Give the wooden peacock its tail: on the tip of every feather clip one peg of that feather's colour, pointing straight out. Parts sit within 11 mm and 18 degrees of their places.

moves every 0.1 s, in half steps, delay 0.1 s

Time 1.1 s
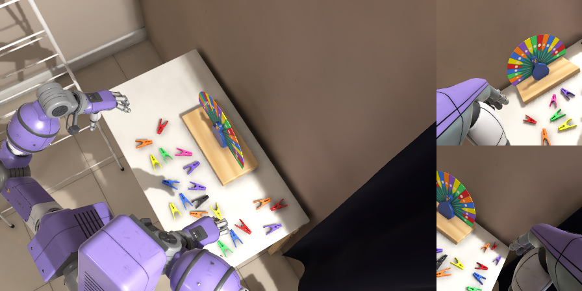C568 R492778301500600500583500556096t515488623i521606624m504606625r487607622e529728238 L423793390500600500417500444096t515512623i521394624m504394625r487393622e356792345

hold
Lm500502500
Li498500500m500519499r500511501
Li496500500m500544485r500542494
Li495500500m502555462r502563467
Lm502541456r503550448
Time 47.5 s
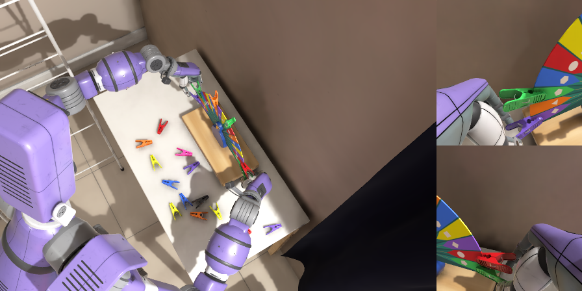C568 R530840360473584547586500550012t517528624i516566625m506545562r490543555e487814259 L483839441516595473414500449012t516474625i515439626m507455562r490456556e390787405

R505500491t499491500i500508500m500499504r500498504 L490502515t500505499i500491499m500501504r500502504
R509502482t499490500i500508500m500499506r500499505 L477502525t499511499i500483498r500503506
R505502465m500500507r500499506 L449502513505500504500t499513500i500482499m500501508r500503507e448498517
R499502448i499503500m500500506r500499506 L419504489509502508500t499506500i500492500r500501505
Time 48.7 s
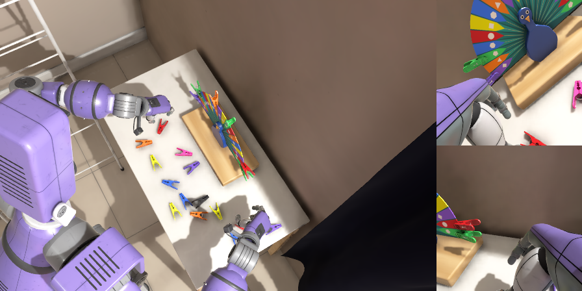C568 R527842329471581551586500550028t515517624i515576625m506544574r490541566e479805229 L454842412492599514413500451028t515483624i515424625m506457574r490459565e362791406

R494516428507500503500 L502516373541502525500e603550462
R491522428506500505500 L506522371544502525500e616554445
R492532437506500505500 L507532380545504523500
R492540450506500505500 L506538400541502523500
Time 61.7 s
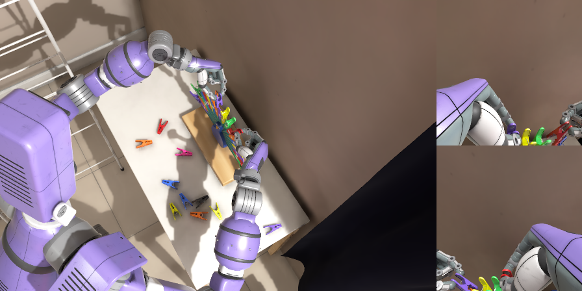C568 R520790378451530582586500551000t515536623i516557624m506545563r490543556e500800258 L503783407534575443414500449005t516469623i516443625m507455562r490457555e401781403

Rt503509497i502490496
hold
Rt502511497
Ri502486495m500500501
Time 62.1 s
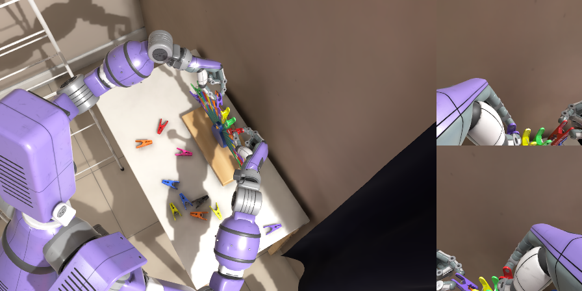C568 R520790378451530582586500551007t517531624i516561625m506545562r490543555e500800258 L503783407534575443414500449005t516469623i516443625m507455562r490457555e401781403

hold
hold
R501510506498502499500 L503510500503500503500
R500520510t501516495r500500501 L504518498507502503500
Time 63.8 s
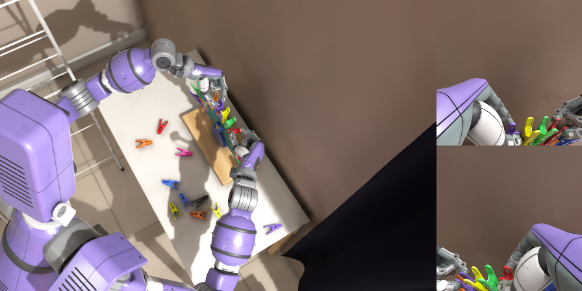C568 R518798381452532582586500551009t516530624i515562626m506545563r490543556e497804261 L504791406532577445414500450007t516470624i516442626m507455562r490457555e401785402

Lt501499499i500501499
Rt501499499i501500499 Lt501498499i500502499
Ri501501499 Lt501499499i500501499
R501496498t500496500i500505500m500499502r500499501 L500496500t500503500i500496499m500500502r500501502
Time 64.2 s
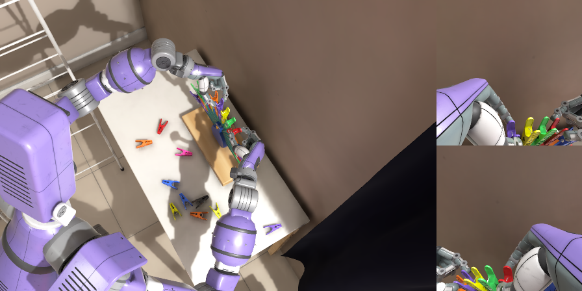C568 R518797381452532582586500551013t516527624i516565625m506545563r490543556e497804261 L504791406532577445414500450012t516474624i515437626m507455562r490457555e401785402

R502488494t499489500i499512500m500499505r500499505 L499482502t500510500i500487499m500503504r500501505
R503478487i499511500m500498507r500497507 L492468501500498500500t499514501i499483500m500500505r500501505
R489474468497494497500t500494500i500507500m500499507r500498507 L458472495502490501500t499508500i499490500m500500506r500501505
R472480449492488494500t500499500i500502500m500500506r500499505 L419486492503480503500t500501500i500498500m500500506r500501505
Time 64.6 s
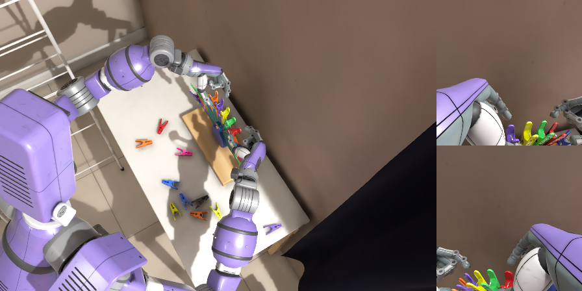C568 R519794379452532582586500551027t515517624i515576625m506543569r490541562e498803260 L502787406533577446414500448030t515484624i515423625m507456567r490458560e400783402

R462502436486478489500 L394512495503470503500t500497500m500500506r500501505
R462530429480470487500 L383536499503464503500m500500504
R470552432480466484500m500500501r500500501 L386556501502462504500r500501502
R476564440481466482500 L393566502502462504500
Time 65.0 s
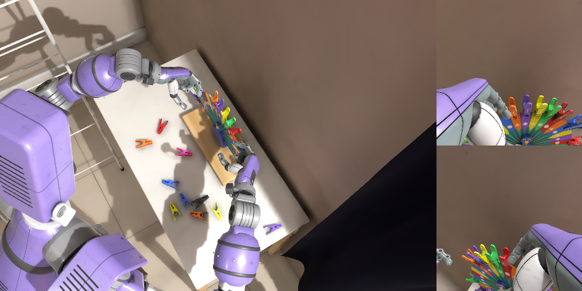C568 R511797364442545568576499565028t515517624i515577625m506543573r490541565e500794246 L480791405543579457429501430028t515483624i515424625m507456573r490459565e379791406

R479572442481466482500 L398574500502460507500m500500501
R481574447482466481500 L402578498502460507500
R483576451483468479500 L408582496501460506500e402522465
R484580453485468477500 L409590491501458506500e409520457
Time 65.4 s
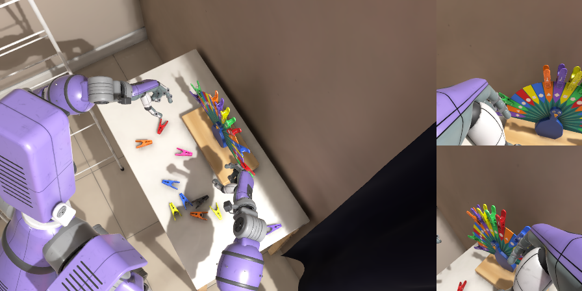C568 R506813352436561546558500582028t515517624i515577625m506543574r490540566e499790239 L458806406551582473453500412028t515483624i515424625m507456574r490460566e356798401

R484582453488468477500 L413594487502458507500e422524450
R484582456489468478500 L420596482502458507500e437530444
R484584459490468477500 L426600477502456507500e452538438
R482584462490468477500 L432602473501454506500e467542432
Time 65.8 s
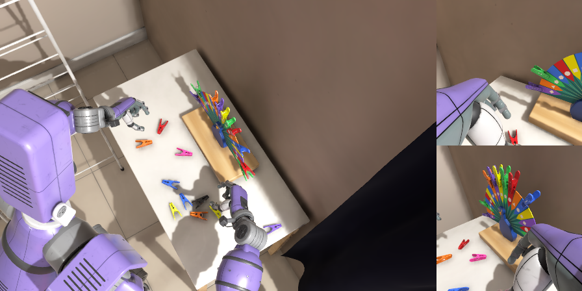C568 R503831341439575525537500593028t515517624i515577625m506543574r490540566e497792237 L441826403554584491482500402028t515483624i515424625m507456574r490460566e338803391

R481584467493470477500 L444604471499456507500
R481580472495474478500 L457602471499458507500
R483564483495480483500 L475584477501468506500
R486544492498488490500 L491560485499480504500
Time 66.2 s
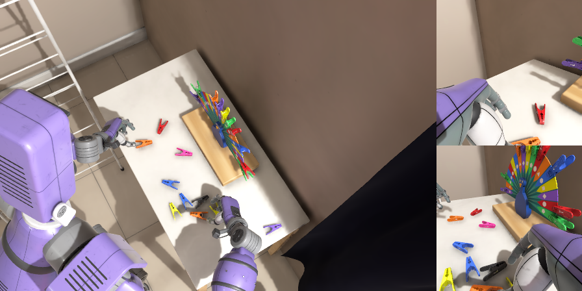C568 R499849334448585509517500599028t515517624i515577625m506543574r490540566e495796237 L429848398551586507514500401028t515483624i515424625m507456574r490460566e333813376

R494520498 L499532494500490503500
R497508500 L501512498
hold
hold
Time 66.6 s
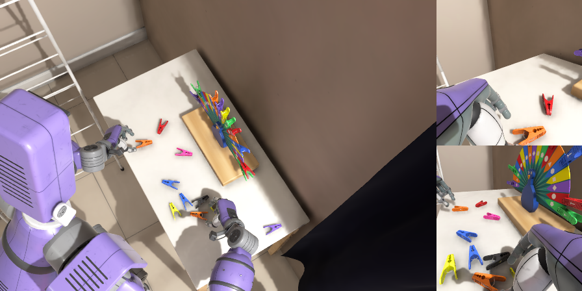C568 R497854333450587507513500599028t515517624i515577625m506543574r490540566e494798238 L429854397549586511520501402028t515483624i515424625m507456574r490460566e335818369

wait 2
R493516499t500505500i500495500 L507516503t500495500i500504500e506500505
R486534499 L513534506497502500500
R486538499i500495500 L513538506i500504500
R489532501t500504500i500495500 L512532502t500496500i500504500
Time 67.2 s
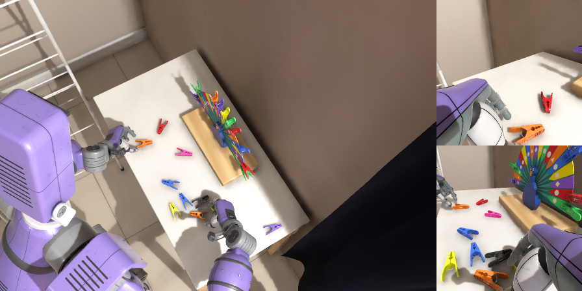C568 R496857333450587507513500599022t515521624i515573625m506543574r490540566e493799239 L431857398549587510520500402023t515479624i515427625m507456574r490460566e336818370

R493518502i500495500 L506516499
Rt500503500i500495500 L500506500t500496500i500503500
Rt499504500i500495500 Li500503500
Ri500495500 Lt499496500i500503500
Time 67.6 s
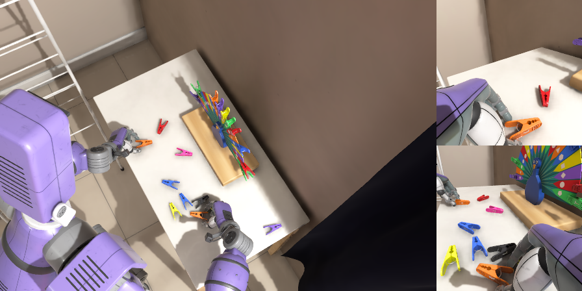C568 R495861333450587507513500599017t516523624i515568625m507543574r490540566e491801239 L432861398549586509519499402018t516476624i515430625m507456574r490460566e338819369

Rt499505500i500495500 Lt499496500i500504500
R500500500t499505500i500494500 L500500500t499495500
R500486500t499501500i500498500 L500486500t499495500i500504500
R500466500498500499500t500513496i502486495m500500499r500500499 L502464504502502501500t499495500i500504500
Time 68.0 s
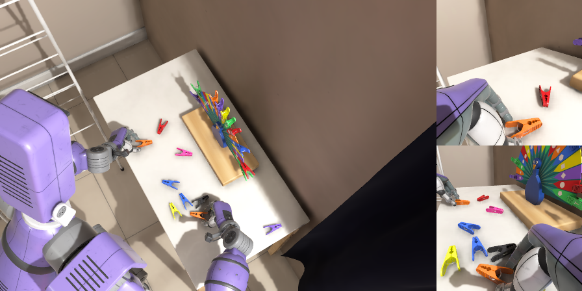C568 R494861333450587507513500599012t516526625i515564626m507543574r490540566e491801239 L432861398549587509519499402013t516473625i516433625m507456574r490460566e338819369

R503440505499508492500t502523492i504477490m500500497r500500497 L512442523500516503500t500494498i500506498m500500499e499478543
R508422512497516485500t502516495i503485494 L526430544500534503500t502482494i503518494m500500497r500500497e498456573
R512416520495520481500t502516495i503486495m500500497r500500497 L541436567499548504500t504470488i505529488e504440588
R516412528493524477500t502518494i503484494m500500497r500500497 L554442587499556507500t504468486i505530487m500500497r500500497e513432592
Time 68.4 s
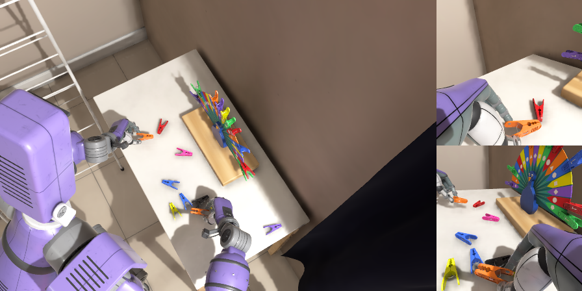C568 R496850334456590508519500598007t515530624i516559624m507543572r490541564e494795236 L435850403549587503507500400010t515470624i515435625m507456573r490460565e338815377

R521408535491530473500t502521493i503480492m500500497 L562448596501560506500t503470487i505528487m500500497r500500497e525432587
R526402541489534468500t503524491i503477490m500500497r500500497 L563454597501560506500m500500497r500500497
R528400548485538467500t503526490i504475489m500500497 L563460591502556504500m500500497r500500497
R533400552482538468500t504527489i503474487m500500497r500501497 L562466586502550501500m500500497r500500497
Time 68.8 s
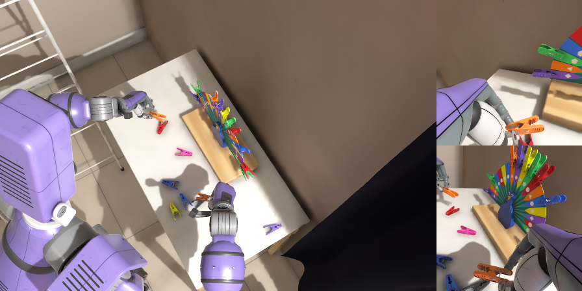C568 R501830341477597509539500592004t515532623i518558624m507544568r490541560e499791240 L447839420541590484465499406000t516463623i516441623m507456569r490460561e343801395

R536404554479538468500m500500497 L560474576502546501500
R536406557477538468500t505527489i504474487r500501498 L557478569503542503500m500500497r500499498
R540408565474540469500t506527488m500501498r500501498 L560480563503540503500
R542418569471540472500e520436660 L562482557503538503500m500500497r500499498
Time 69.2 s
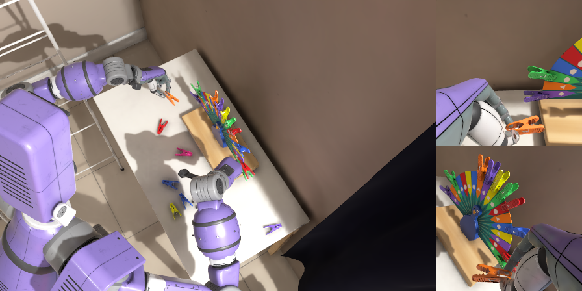C568 R509809352502600498564500577000t515535622i517556624m507544564r490542557e506792267 L459833437531591473435499424000t516463623i516441623m507456566r490460558e358794404

R543434571470536476500e515408638 L565486547504536501500
R543454568473532479500t504524490i504475488m500501499r500501500e504406611 L565490534504532501500
R539474557480524484500t503519493i503480491e492432583 L558494521504524501500m500499499r500498499
R530496542488514490500t504522491i504477489 L542498511504514501500
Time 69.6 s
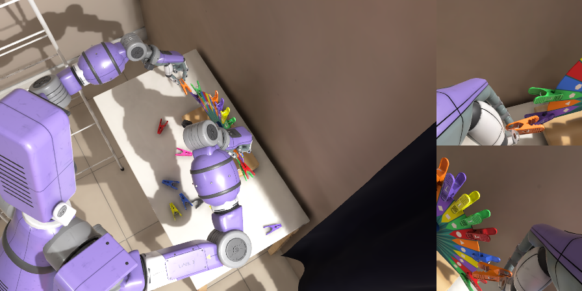C568 R519794366517595475582500557001t516535623i517557624m507545563r490543556e509776297 L473830447522592467417499444000t516463623i516441623m507456563r490459556e381788407

R517506521t504525489i504474486 L519502505502506501500
Rt504524490i503475487
R500500500500500500500t504521492i504478490 Lt502481492i504519492
Rt503513496i502486495m500500499r500500499 Lt501489496i502511496m500500499
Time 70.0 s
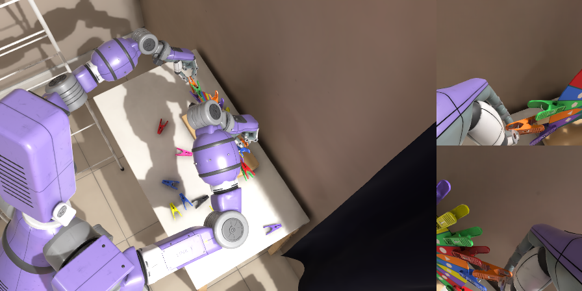C568 R523794372519593469586500551001t517535623i516556624m507545562r490543556e507772304 L478830448519592466414499450000t516463623i516441623m507455563r490457555e391784406

Rt502510497i502489496 Lt501492497i501509497
R500502500i502489496
Rt500512496i502487495m500500501 L500500500t502488496m500500501
hold
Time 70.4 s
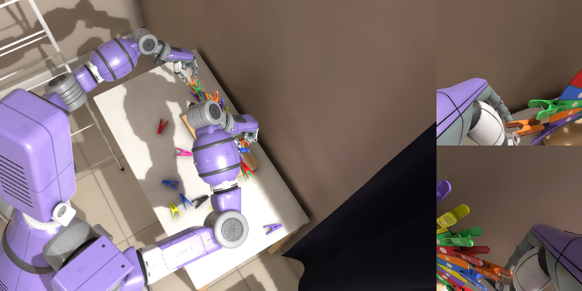C568 R523794372519593468586500551007t519531624i516560626m507545562r490543555e507772304 L478830448519592466414500449006t516467624i517438625m507455562r490457555e391784406

hold
hold
R500502500 L501500498
R493510502 L508500493495500496500
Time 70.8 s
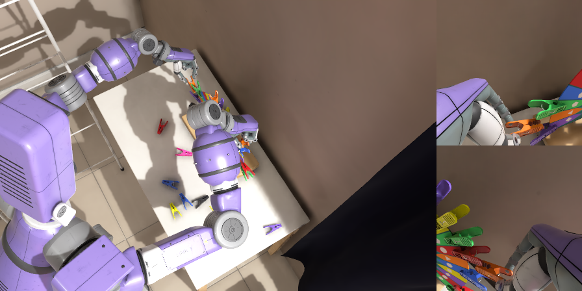C568 R523794372519593468586500551007t519530624i516560625m507545562r490543555e507772304 L478830448519592466414500449007t516468624i517438625m507455563r490457555e391784406

R488518506t499514496r500500501 L513502487492500494500
R489516507 L510502488
R495510506 L505502491
R494510508 L507502488
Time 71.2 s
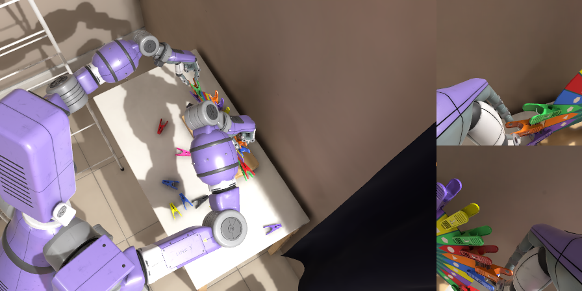C568 R521797373519593468586500551008t518530624i516560626m507545562r490543556e506773305 L480830446522590463414500449007t516468624i517438625m507455563r490457555e391785405

R494516511 L512504482
R493520512 L513504477498500499500
R493518512 L511504480
R494510508 L506500489
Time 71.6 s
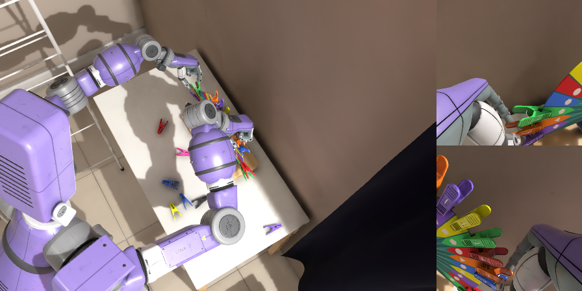C568 R520800375519593468586500551008t518530624i515560626m507545562r490543556e505775306 L483831442522590463414500449007t516468624i517438625m507455563r490457555e391787405

R497504503 Lt503486496i501513496
Rt499516495i503483493
Rt499514496i503484494 L500500500
hold
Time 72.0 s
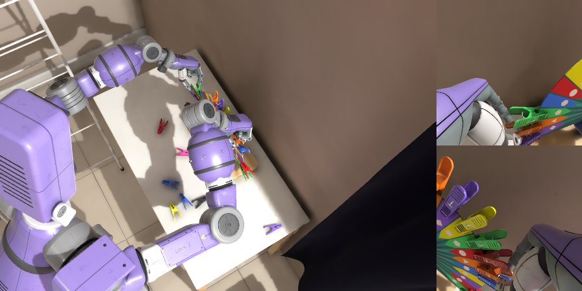C568 R519801376519593468586500551007t518530624i516559625m507545563r490543556e505775307 L483831441522590463414500449007t516468624i516437625m507455563r490457555e391787405

Rt499512497i502488496 Lt502488497i501511497
Rt500505499i501495499 Lt501495499i501505499
R500498500t500500499i499500500 L499500502t500500499i501500500
Rt500500499i500499499 Lt500500499i500500499
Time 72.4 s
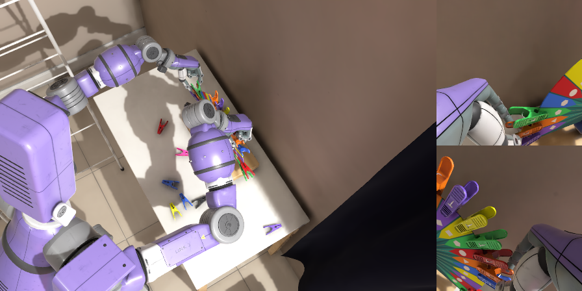C568 R519801376519593468586500551010t518529625i515562626m507545563r490543556e505775307 L483831441522590463414500449010t516470625i516436625m507455563r490457555e391787405

Rt500499500i500499499 Lt501500499i500499499
Rt500499500i500499499 Lt501501500i500499500
R500498497t500497500i500502499 L499500502t500503500i500496500
R503490493t499491500i500510499m500501503r500498504 L493498512t499511500i499489500m500501505r500502505
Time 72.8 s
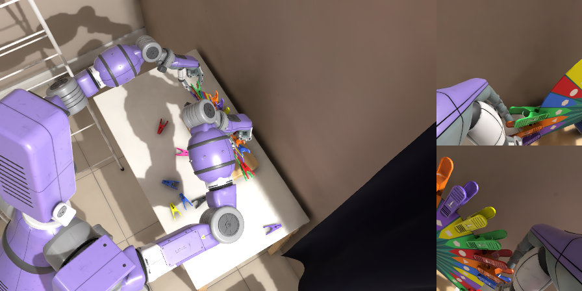C568 R520801376519593468586500551013t518527624i515564626m507545563r490543556e505775307 L483831441522590463414500449013t517472624i516434625m507455563r490457555e391787405

R508480483t498491500i500514499m500498507r500497506 L483494525t499511500m500502507r500501505
R514476460i500512500m500500506r500497507e520488465 L457492512503510503500t499507500i499494500m499502508r500501505
R519480435i500504501m499498507r500499506e530486440 L428490488506522505500m499500506r500501505
R520508421503504503500t499499500i500499501m499499505e529504423 L419488458511536506500m499500504r500501505
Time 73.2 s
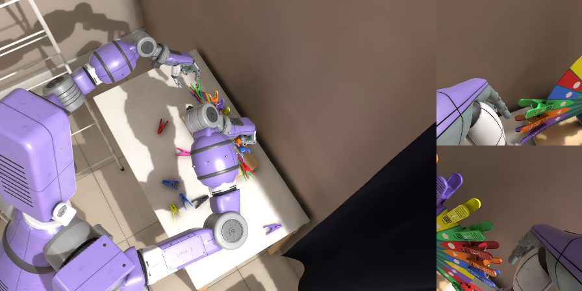C568 R522797370519593469586500551029t516518624i515578625m507545569r490540563e507774303 L476830444519591463411500454027t515482624i515424625m506457571r490458561e388787406

R525538415505512504500m500499504e520524411 L425488434516550505500r500501504
R528556420511526506500m500500502r500500501e509534418 L443492421516558505500
R528558430518538507500 L458494415517560504500m500499501
R524556442522546508500 L469498411517560501500
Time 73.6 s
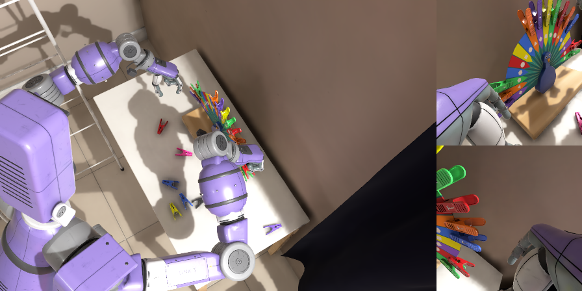C568 R527805352512596473592500539028t515517624i515577626m506543574r490540566e511777286 L461827430504595471401500488027t515483624i515424625m506457573r490460566e372789408

R521552448523550506500 L476500409516560500500e479500501
R519550451525548504500 L485504411517560498500
R518550453524548502500 L490506413517560495500
R517548457524548499500 L495510411515558494500
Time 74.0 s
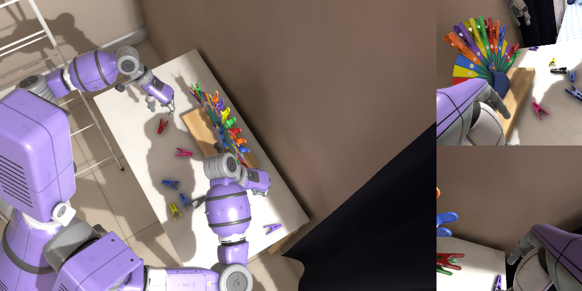C568 R531817342501599489600500504028t515517624i515577626m506543574r490540566e510785274 L456828412495599485405500532028t515483624i515424625m506456574r490460566e367789408

R515548458524550499500 L500514410515560491500
R514548460524550496500e486522463 L505516414514560488500
R514548463522548492500e486520466 L508520417513558487500
R512546466522548489500 L511522419511558486500
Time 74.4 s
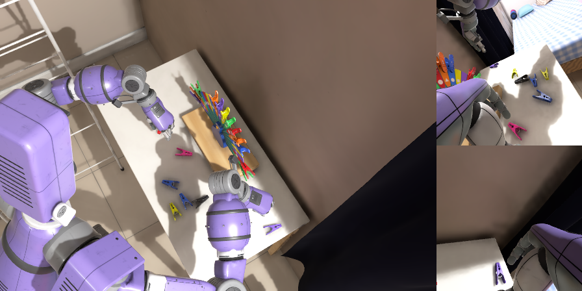C568 R534827333502600506595500468028t515517624i515577626m506543574r490540566e507791265 L456831394498600498428500569028t515483624i515424625m506456574r490460566e369792406

R512548466523550488500 L514526422511558486500
R511548468521550486500 L516530426510558485500
R511546470520548485500 L519532431505558484500
R511546473517548483500 L521538435504556483500
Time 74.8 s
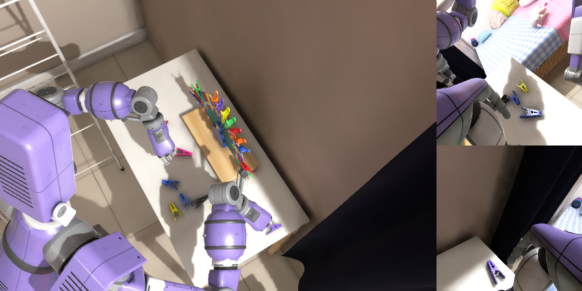C568 R537837327516597519576500436028t515517624i515577626m506543574r490540566e502797260 L460837377511599505464499593028t515483624i515424625m506456574r490460566e376797403

R510550475515548481500e479530504 L524542438502556481500
R510550478513548480500 L524548445501558483500
R509550482512546479500 L523552455499554482500
R509544489508536483500 L519548469498542486500
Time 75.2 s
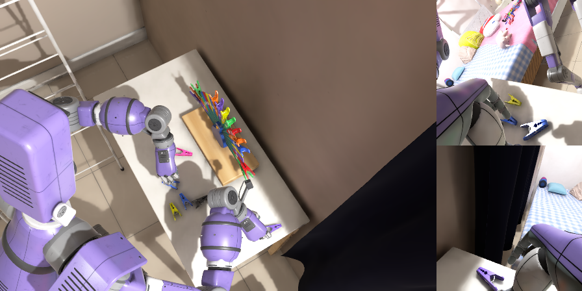C568 R541847321537591521549500413028t515517624i515577626m506543574r490540566e498804260 L466846364524597498506500600028t515483624i515424625m506456574r490460566e386802397

R508536496504524488500 L512542482498530490500
R506520499503514493500 L506524492499518494500
R503508500
L500500500
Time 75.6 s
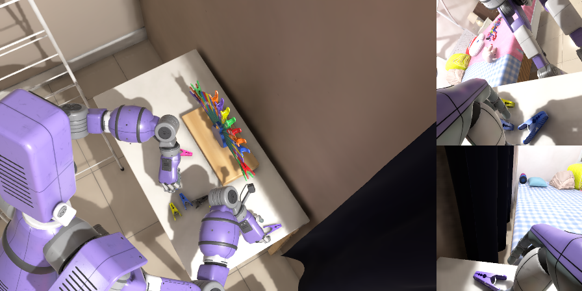C568 R542854320547586517534500406028t515517624i515577626m506543574r490540566e494809264 L468854360530595492526500597028t515483624i515424625m506456574r490460566e392804393

R500500500
Rt500502500i500498500 L500502500t500499500
R504514501500502500500t500505500i500494500 L500514500t500495500i500504500
R510530503 L498530499
R512534504500502500500t500504500i500494500 L498536499i500504500
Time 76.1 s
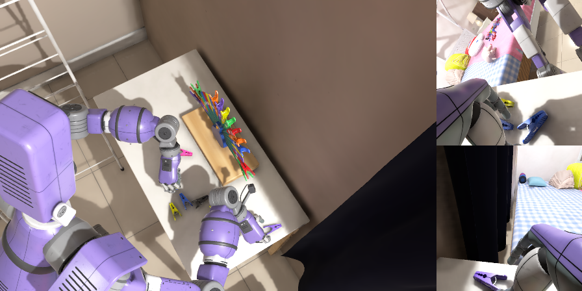C568 R543855320547586517533500406025t515519624i515574626m506543574r490540566e493809265 L468855360530595492526500597026t515481624i515424625m506456574r490460566e392805392

R512530504t500504500i500494500 L500532500t500497500i500504500
R507520503i500494500 L499520502t500497500i500504500
Rt500504500i500494500 L500508500t500497500i500504500
Rt499504500i500494500 L500504500t500497500i500504500
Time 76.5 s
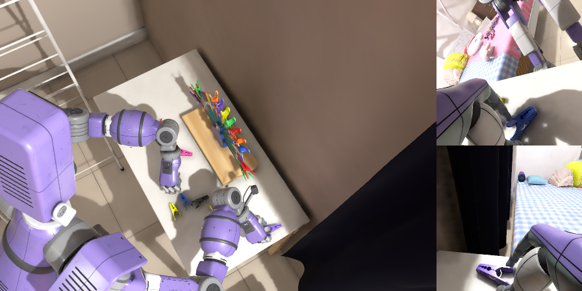C568 R545861321548586516533500405017t515524624i515567626m506543574r490540566e492811268 L468861360530595492526500597019t515477624i515429625m506456574r490460566e392807391

Rt499504500i500493500 Lt500496500
Rt500505500i501492499 Li500504500
Rt501510498i502488496m500500499r500500499 Lt500496500i500505500
R499492502t502522493i504477491m500500497r500500497 L500488500t500496500e498492509
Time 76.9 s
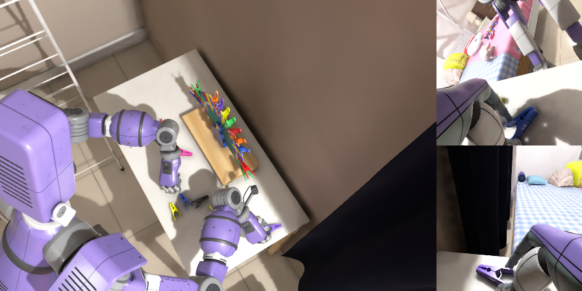C568 R545861321548586516533500405012t515526625i515563627m506543574r490540566e492811268 L468861360530595492526500597016t514474624i515430625m506456574r490460566e392807390

R500476500t503534486i506468484e511488496 L500470503500498500500t501496500i501506500e496486515
R503456500499490502500t503528489i504474488m500500497r500500497e519478482 L500448516501482496500t500501500i500501500
R504444498499478504500t502516495i502485494m500500497r500500497 L498436532499464492500t501491497i501510497m500500499r500500499
R503444497498466506500t502510497i501490496m500500497 L496438546499450489500t502480494i503521493m500500497r500500497
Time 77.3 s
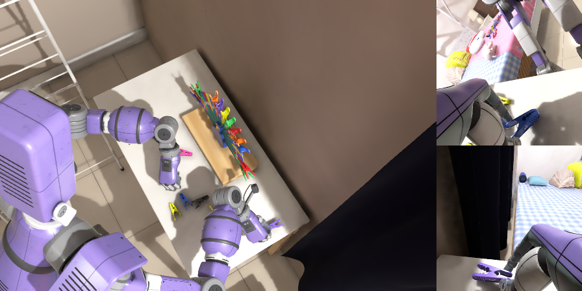C568 R545856321547587518535500406001t515534623i517556624m506543571r490540563e494808266 L468855362531595494520499598012t515472624i515434626m506456574r490460566e390804394

R504446498497458507500m500500497r500500497 L498442560500442487500t503470488i505529487
R506452502494454508500m500500497r500501497 L501444570501438486500t504469487i506530486m500500497r500500497
R505458507495452506500 L501448572501438486500t504471487i505528487m500500497r500500497
R503460512495452506500t502514496m500500497r500501498e520454459 L501452575503438487500t503478491i504521491m500500497
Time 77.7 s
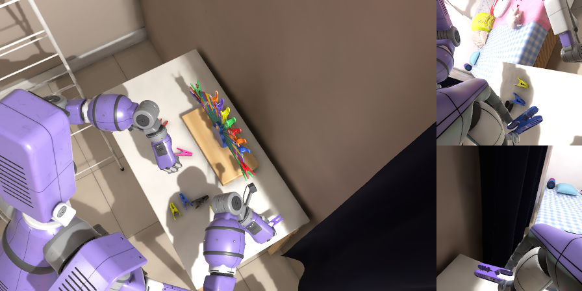C568 R546845321535590527561500421006t515530624i516559625m506544567r490540559e499801255 L468842374539591509479499598000t515464622i516442623m506456571r490460563e375802399

R499462514493452505500e519454467 L501454575506438487500t502482493i503518493m500500497r500500497
R498462519493454505500 L504454578509438489500t501487496i502513495m500500497
R495464522493454505500i502487496m500501498r500501499 L504458575509438489500t501488496i502513495m500500497r500499497
R494464526493452505500 L506460576510438490500t502490497i502511496m500500497r500499497
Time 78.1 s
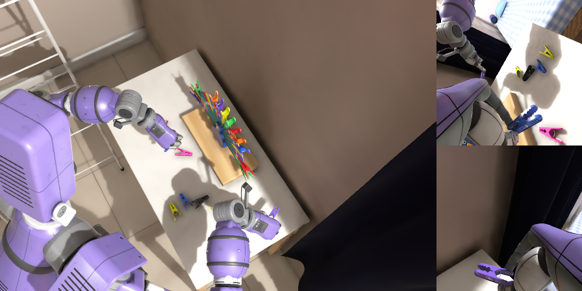C568 R545836325521592533585500447006t515530624i516559625m506544565r490541557e502792248 L468831392538587532437500577001t515465623i516441624m506456567r490460559e365800401

R493466531492452504500 L509460579512436492500t502485495i502515495m500500497
R490468535493452502500t503516495i503484494r500501499 L511460578512436494500t503480492i504519492m500499498r500499499
R486470540493452502500t503514496i503485495 L514462578514436496500t502476490i504523490m500499498
R486470543492454501500 L517462578514438496500t503474489i505526489r499498499
